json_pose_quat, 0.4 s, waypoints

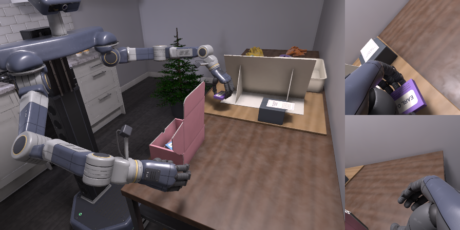R 707 -200 129, 0 84 -54, 100 0 0, 37, tips 15 21 124, 21 73 126, 4 73 125, -13 73 122, -27 75 110. L 649 384 103, 0 0 -100, -96 27 0, 49, tips 15 -14 124, 21 -78 125, 4 -78 125, -13 -77 122, -27 -74 109. Base. Camera 968 -622 587, -46 74 -49, 87 49 -8
{"right": {"position": [0.707, -0.200, 0.129], "rotation": [0.340, -0.620, -0.621, -0.337], "gripper": 0.037, "thumb": [0.015, 0.021, 0.124], "index": [0.021, 0.073, 0.126], "middle": [0.004, 0.073, 0.125], "ring": [-0.013, 0.073, 0.122], "little": [-0.027, 0.075, 0.110]}, "left": {"position": [0.649, 0.384, 0.103], "rotation": [0.001, 0.605, -0.796, 0.000], "gripper": 0.049, "thumb": [0.015, -0.014, 0.124], "index": [0.021, -0.078, 0.125], "middle": [0.004, -0.078, 0.125], "ring": [-0.013, -0.077, 0.122], "little": [-0.027, -0.074, 0.109]}, "base": [0.000, 0.000, 0.000]}

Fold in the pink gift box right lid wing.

{"right": {"position": [0.732, -0.173, 0.128], "rotation": [0.338, -0.653, -0.543, -0.406], "gripper": 0.038, "thumb": [0.015, 0.020, 0.125], "index": [0.021, 0.072, 0.126]}, "left": {"position": [0.582, 0.315, 0.120], "rotation": [-0.003, 0.601, -0.799, -0.001], "gripper": 0.034, "thumb": [0.015, -0.029, 0.123], "index": [0.021, -0.069, 0.124], "middle": [0.004, -0.073, 0.124], "ring": [-0.013, -0.075, 0.122]}, "base": [0.000, 0.000, 0.001]}
